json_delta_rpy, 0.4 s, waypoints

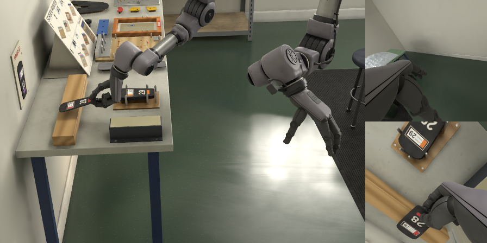R 429 -476 88, 64 -66 -40, -28 29 -91, 0, tips 15 37 124, 21 52 124, 5 51 124, -12 42 56, -28 39 52. L 464 377 258, 19 7 -98, 18 -98 -3, 96, tips 15 12 123, 26 -105 124, 5 -106 125, -16 -106 122, -40 -102 103. Base. Camera 1572 876 1040, -66 -54 -52, -63 78 -1

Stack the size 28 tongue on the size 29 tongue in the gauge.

{"right": {"position": {"x": -90.9, "y": 24.8, "z": 8.7}, "rotation": {"roll": -1.5, "pitch": -1.4, "yaw": -1.5}, "thumb": {"thumb_x": 1.1, "thumb_y": 9.9, "thumb_z": -3.6}, "index": {"index_x": -0.8, "index_y": -3.5, "index_z": -1.3}, "middle": {"middle_x": 0.0, "middle_y": -2.3, "middle_z": -0.5}, "ring": {"ring_x": 0.0, "ring_y": 1.9, "ring_z": -0.8}, "little": {"little_x": 0.1, "little_y": 0.5, "little_z": -0.5}}, "left": {"position": {"x": -0.9, "y": 0.4, "z": -0.2}, "rotation": {"roll": 0.1, "pitch": 0.0, "yaw": 0.0}}, "base": {"forward": 0.1, "left": 0.0, "turn_left": 0.0}}
